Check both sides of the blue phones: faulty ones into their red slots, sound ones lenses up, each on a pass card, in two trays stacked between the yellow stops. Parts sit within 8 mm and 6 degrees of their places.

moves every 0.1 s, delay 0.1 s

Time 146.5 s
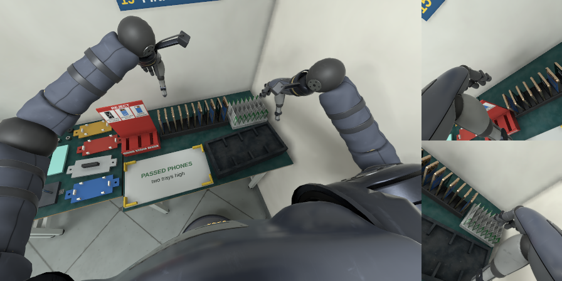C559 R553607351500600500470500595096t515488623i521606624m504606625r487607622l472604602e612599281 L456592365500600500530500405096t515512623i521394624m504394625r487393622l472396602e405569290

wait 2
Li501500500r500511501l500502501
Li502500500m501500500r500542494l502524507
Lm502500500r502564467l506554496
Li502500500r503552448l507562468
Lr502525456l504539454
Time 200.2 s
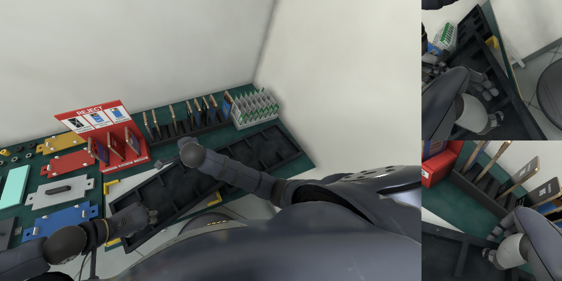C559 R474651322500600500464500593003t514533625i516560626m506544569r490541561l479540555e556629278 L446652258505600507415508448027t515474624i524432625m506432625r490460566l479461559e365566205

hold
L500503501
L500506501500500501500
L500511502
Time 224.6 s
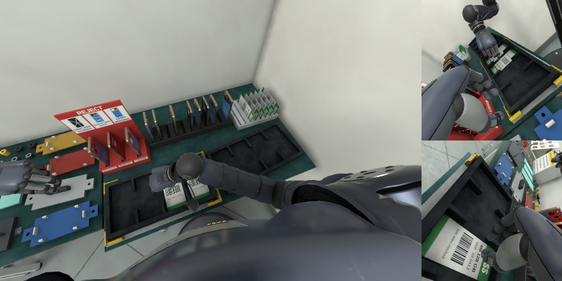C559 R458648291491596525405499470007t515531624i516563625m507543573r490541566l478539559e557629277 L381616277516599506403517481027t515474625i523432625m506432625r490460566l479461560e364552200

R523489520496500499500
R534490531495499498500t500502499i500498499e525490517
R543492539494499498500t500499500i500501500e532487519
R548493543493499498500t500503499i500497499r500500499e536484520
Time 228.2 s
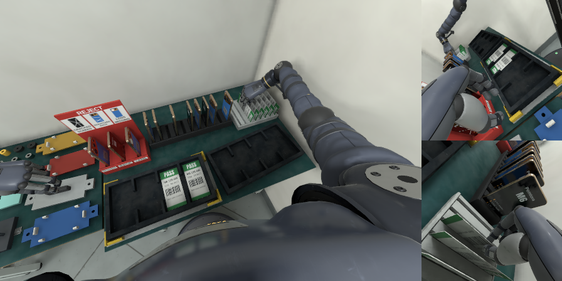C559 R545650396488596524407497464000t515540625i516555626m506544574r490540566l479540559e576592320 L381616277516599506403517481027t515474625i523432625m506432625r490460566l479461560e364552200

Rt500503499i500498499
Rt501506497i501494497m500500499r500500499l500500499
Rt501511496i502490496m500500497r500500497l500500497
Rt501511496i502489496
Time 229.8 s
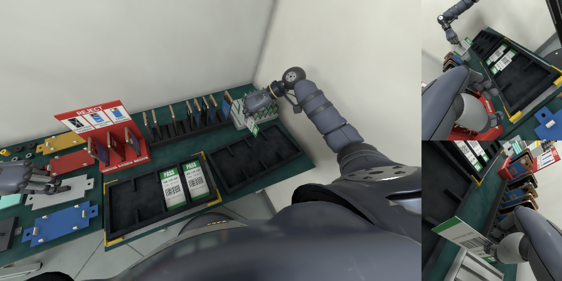C559 R538635357488596524407497465000t515542624i517553625m506544563r490542556l478542551e604601292 L380616277516599506403517481027t515474625i523432625m506432625r490460566l479461560e364552200

R455501456
R449501460
R445501461500500500500
R444501459500500499500
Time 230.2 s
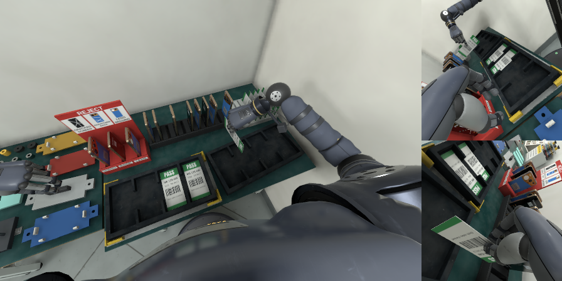C559 R517635339488596524407497465000t515543624i517553625m506545563r490542556l478542551e600607288 L381617277516599506403517481027t515474625i523432625m506432625r490460566l479461560e364552200

R444500460500500499500e468523503
R446500461501500498500e463524503
R447500462e459522503
R448500462501500498500e456520502
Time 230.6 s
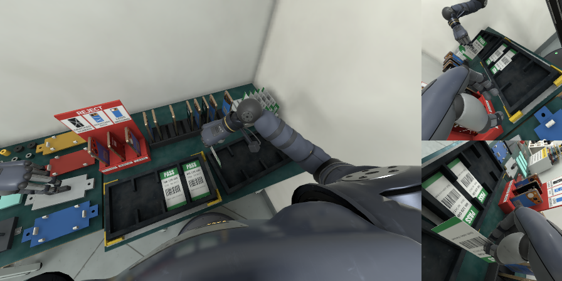C559 R494635322491596525406500465000t515543624i517553625m506545563r490542556l478542551e585616289 L381616277516599506403517481027t515474625i523432625m506432625r490460566l479461560e364552200

R448501462501499498500e452519500
R448500462501499498500
R448501461501500498500
R447500461501500498500
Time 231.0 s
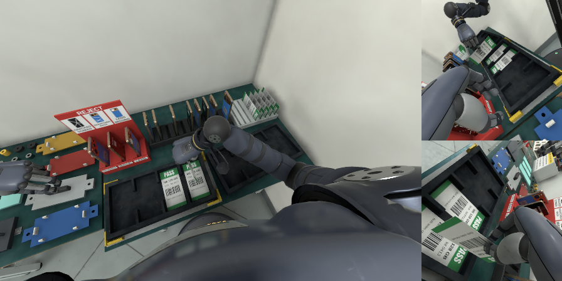C559 R474635307494596526407504464000t515543624i517553625m506545563r490542556l478542551e569622289 L381616277516599506403517481027t515474625i523432625m506432625r490460566l479461560e364552200

R446501461501500498500e449502503
R448502462e451499502
R456504468e459500494
R467505475500500500500e468501489
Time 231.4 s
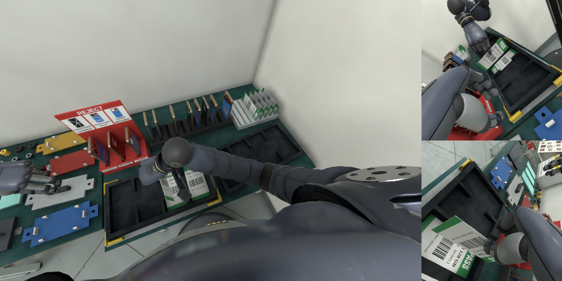C559 R450636289497596527407507464000t515543624i517553625m506545563r490542556l478542551e543624288 L381617277516599506403517481027t515474625i523432625m506432625r490460566l479461560e364552200

R479504484
R489502491
hold
hold
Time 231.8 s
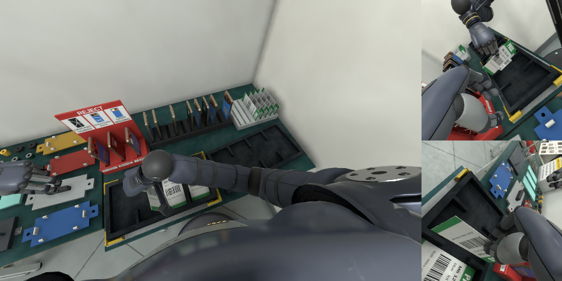C559 R444637285497596528407507464000t515543624i517553625m506545563r490542556l478542551e537624286 L381617277516599506403517481027t515474625i523432625m506432625r490460566l479461560e364552200

hold
hold
R501502500499501502500
R502505501498502504500
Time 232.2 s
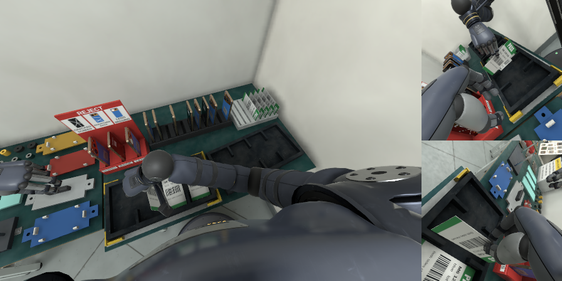C559 R444638285496596527407506465000t515543624i517553625m506545563r490542556l478542551e538625286 L381617277516599506403517481027t515474625i523432625m506432625r490460566l479461560e364552200

R503509503496504507500
R505513504496505509500
R505516503497504507500
R505516503498502504500
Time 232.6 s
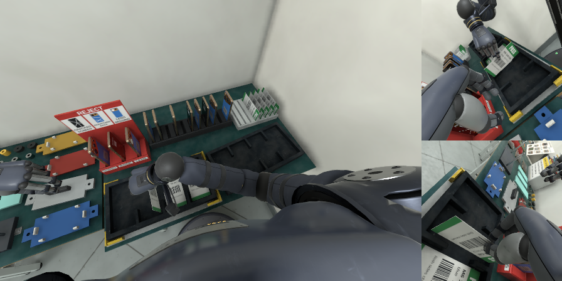C559 R445643286488597522405495470000t515543624i517553625m506545563r490542556l478542551e546627281 L381617277516599506403517481027t515474625i523432625m506432625r490460566l479461560e364552200

R503512502
R502508501t501507498i501492497
Rt500502499i500497499
R499501500t500499500i500501500
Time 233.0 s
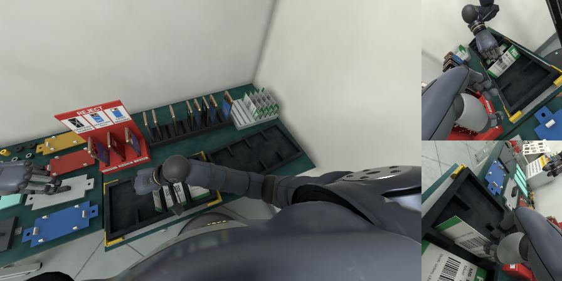C559 R446647286486597522405493471000t515542624i516553625m506545563r490542556l478542551e549628281 L381617277516599506403517481027t515474625i523432625m506432625r490460566l479461560e364552200

R493504497t500498500i500502500
R486508494t500497500i500504500
R483510493t500496500i499504500
R483508494t500492500i499508500m500498504r500500503l501498502
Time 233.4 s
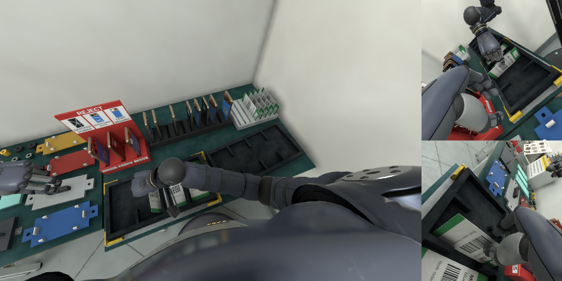C559 R441649284487597522405493471000t515539624i516557625m506545563r490542556l478542551e545628279 L381617277516599506403517481027t515474625i523432625m506432625r490460566l479461560e364552200

R482503493t500493500i499506500m500499504r500499503l501498506
R482499493t500494500m500500506r500498507l500499504
R488498496m500500503r500500504l500499503
R496499499m500498505r500500503l500500502
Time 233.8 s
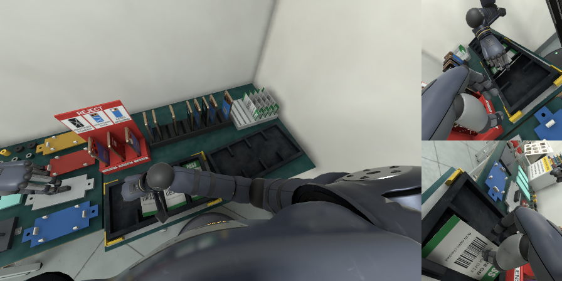C559 R434650282487597522405493471007t514531624i515563625m506544568r490541562l478540556e539628278 L381617277516599506403517481027t515474625i523432625m506432625r490460566l479461560e364552200

Rm500498504r500500502
Rm500499504r500500502l501500502
Rr500500502
Rm500501502r500500502l500500502
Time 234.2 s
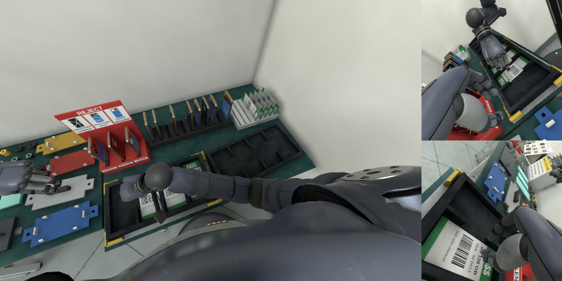C559 R434650282486597522405493471007t515531624i515563625m506542573r490541564l479539558e538628278 L381617277516599506403517481027t515474625i523432625m506432625r490460566l479461560e364552200

R501499500
R502496501r500499501l500500501
R508492507499500498500t501501500i500498500
R518489515498500495500t501505499i501494499m500500499r500500499l501500499
R529489523497500492500t500501500i500499500m500500501r500500501l501500500
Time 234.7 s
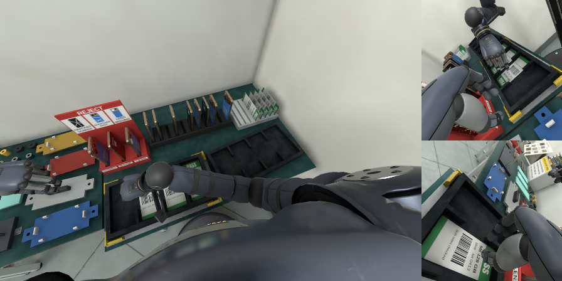C559 R437648284488597521404495471006t515531624i516562625m506543574r490540566l478539559e540627281 L381617277516599506403517481027t515474625i523432625m506432625r490460566l479461560e364552200

R538491530496499490500t500505499i500496499m500500499r500500499l501500499
R544494536496499489500t500499500i499500500m500500501r500500501l500500501
R548495539496499488500t500503499i500495499m500500499r500500499l500500499e523491524
R551495541496499489500t500497501i500502501m500500501r500500501l500500501e525490522
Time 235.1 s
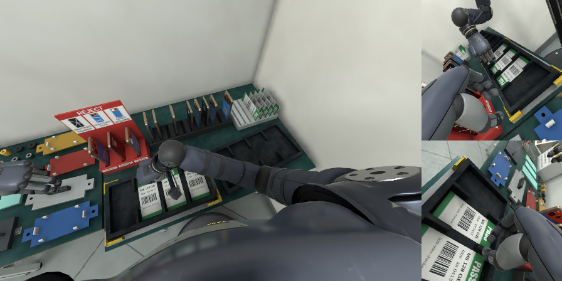C559 R454644297502599516405507470001t515535623i516559625m506543574r490540565l479539559e548623291 L381617277516599506403517481027t515474625i523432625m506432625r490460566l479461560e364552200

R552494541496499489500t500501500i500498499m500501500r500500499l501500500
R552495541496499490500t500498501i500504501m500500501r500500501l500500501
R551495541497499492500
R552495541498499494500
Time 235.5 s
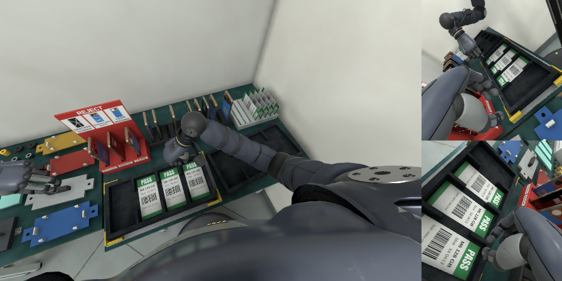C559 R476642315517598510407519468002t515534624i516559625m507543574r490540566l479539559e561617300 L381616277516599506403517481027t515474625i523432625m506432625r490460566l479461560e364552200

R552495540499499495500
R551495539500499497500i499500500
R549496537500499498500
R549496537501499500500e531486501
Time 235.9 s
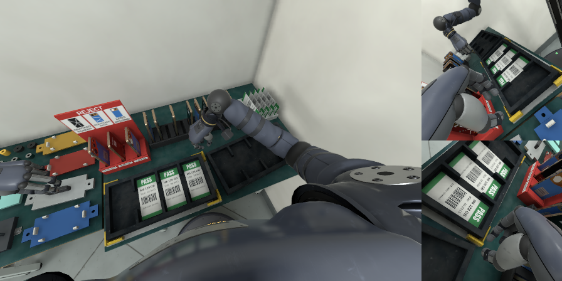C559 R498640332522597510409524466004t515533624i516561626m507543574r490540566l478539560e576610304 L381616277516599506403517481027t515474625i523432625m506432625r490460566l479461560e364552200

R551495538502499502500e531486498
R553495539503498504500
R554495539503498505500
R553496540504499506500
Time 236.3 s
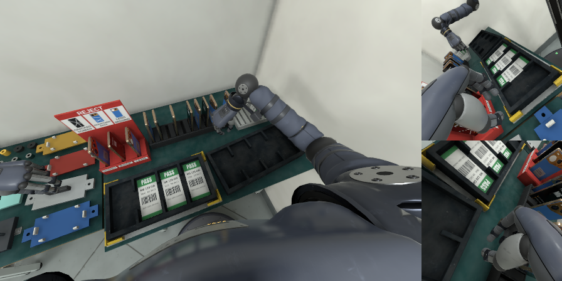C559 R520638349517598513409521465004t515533624i515561626m507543574r490540566l478539560e590604303 L381617277516599506403517481027t515474625i523432625m506432625r490460566l479461560e364552200

R552496541505499507500
R547498543505499508500
R539502547505499509500
R530505550505499508500
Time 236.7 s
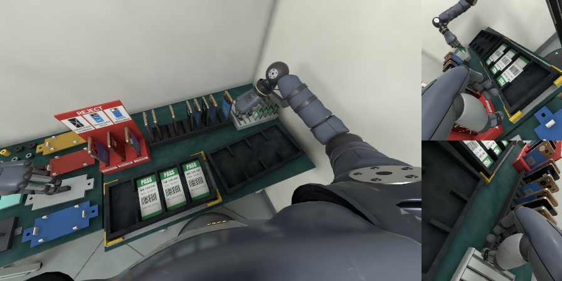C559 R541637367506598519407513465004t515533624i515561626m507543574r490540566l478539560e596598304 L380616277516599506403517481027t515474625i523432625m506432625r490460566l479461560e364552200

R522507551505499507500
R517508549504499505500
R514508545503500503500
R510506535
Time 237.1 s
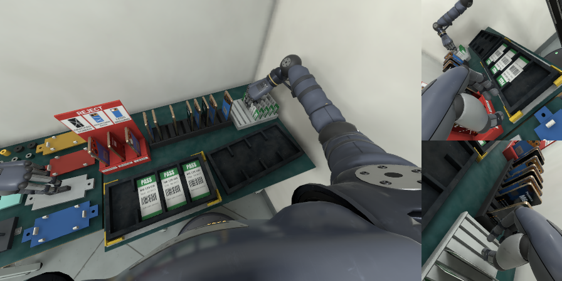C559 R550640388496597525407505464004t515533624i515561626m507543574r490540566l478539560e586593314 L381617277516599506403517481027t515474625i523432625m506432625r490460566l479461560e364552200

R506504522
R503502511
hold
hold
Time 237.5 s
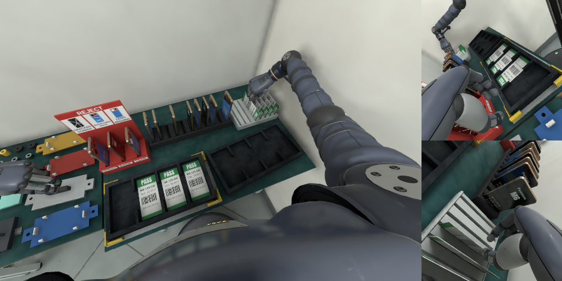C559 R553641397495597525407505465004t515533624i515561626m507543574r490540566l478539560e581589320 L381617277516599506403517481027t515474625i523432625m506432625r490460566l479461560e364552200

hold
hold
R499504501
R499508502501500499500
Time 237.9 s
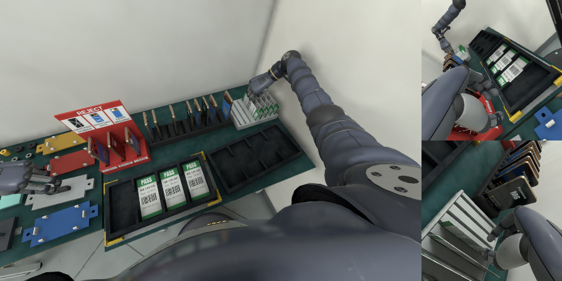C559 R552641397496597526407505465004t515533624i515561626m507543574r490540566l478539560e581589320 L381617277516599506403517481027t515474625i523432625m506432625r490460566l479461560e364552200

R499514502
R499518502t500504500i501496500
R499516501i501495500
R500510500t500504500i501495500
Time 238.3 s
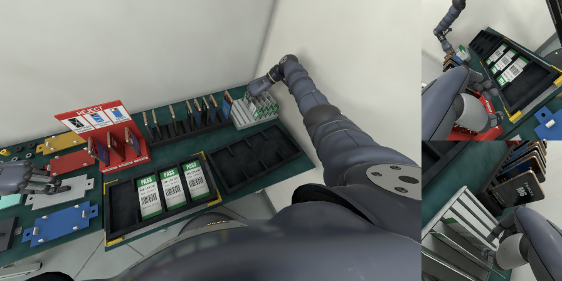C559 R552648398496596526407506465002t515534624i516559626m507543574r490540566l478539560e578590321 L381616277516599506403517481027t515474625i523432625m506432625r490460566l479461560e364552200

R501505500t500504500i500495500
Rt500504500i500495500
Rt500504500i501495499
Rt500504500i501497499
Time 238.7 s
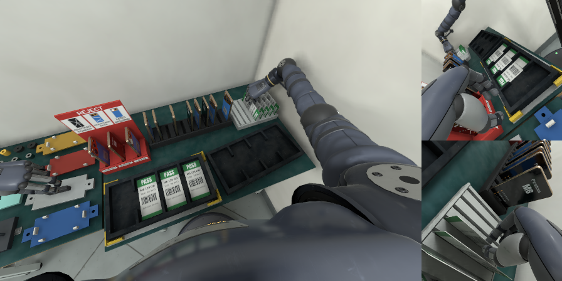C559 R552650398497596527407506465000t515539624i516554626m507543574r490540566l478539560e577590321 L381617277516599506403517481027t515474625i523432625m506432625r490460566l479461560e364552200

Rt500502499i501496499
Rt500506497i501491497m500500498r500500498l501500498
R500499500t501510496i502486495m500500497r500500497
R500497500m500500497l501500497
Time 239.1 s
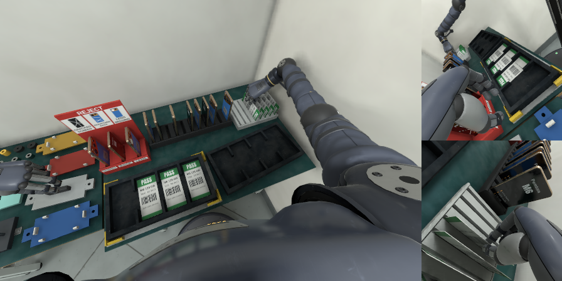C559 R552650398497596527407506465000t515540624i517552626m507543573r490540565l479539559e577590321 L381617277516599506403517481027t515474625i523432625m506432625r490460566l479461560e364552200

R499492500t501511496i502489496m500500497r500500497
R498483498m500500497r500500497l501500497
R497475495m500500497
R496474485m500500497r500500497l500500498
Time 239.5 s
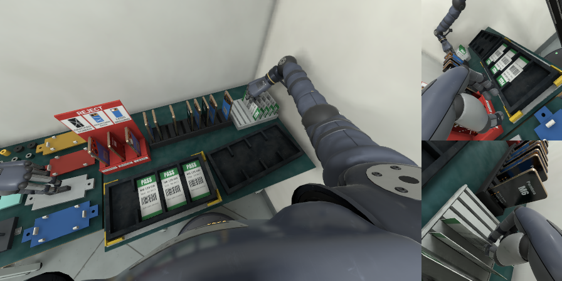C559 R552646398497596527407506465000t516540624i517551626m507543570r490540562l479539556e579590320 L381617277516599506403517481027t515474625i523432625m506432625r490460566l479461560e364552200

R493477473m500500497l500500498
R490484457
R486490445500499500500m500500497r500501497l500501498
R483495437
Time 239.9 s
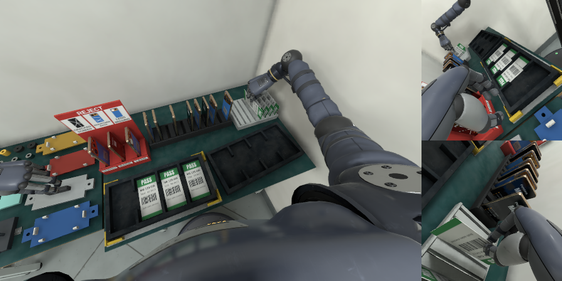C559 R548636384497596527407507465000t515541624i517551626m507543566r490540559l479539553e594597306 L381617277516599506403517481027t515474625i523432625m506432625r490460566l479461560e364552200

R481496435500500500500
R474497440m500501498r500501499l500501499
R466499448
R457500456
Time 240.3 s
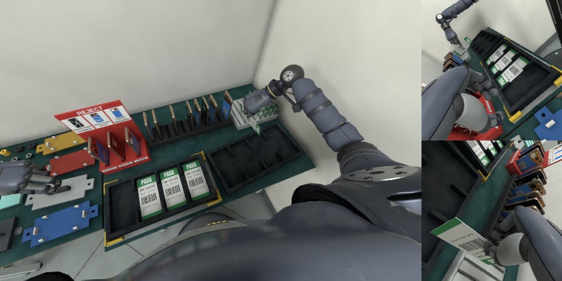C559 R538634358498596528407508465000t515541624i517551626m507544564r490541557l478541552e603601292 L380616277516599506403517481027t515474625i523432625m506432625r490460566l479461560e364552200

R450501461t502509497m500501499r499501499l500501499
R446501463
R446500464
R446500464
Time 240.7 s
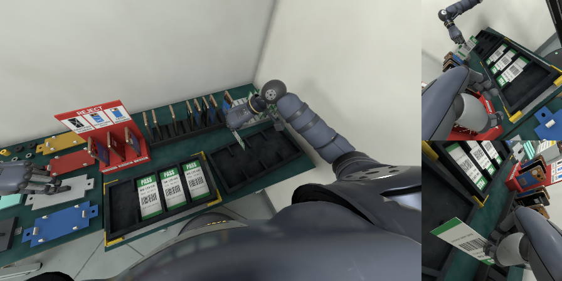C559 R517634340497596527407507464000t515541624i517551626m507545562r490542556l478542551e596608291 L381617277516599506403517481027t515474625i523432625m506432625r490460566l479461560e364552200

R446500464499500501500
R446500465e461522501
R446500465500500502500e458522499
R446500464500499502500e457519498
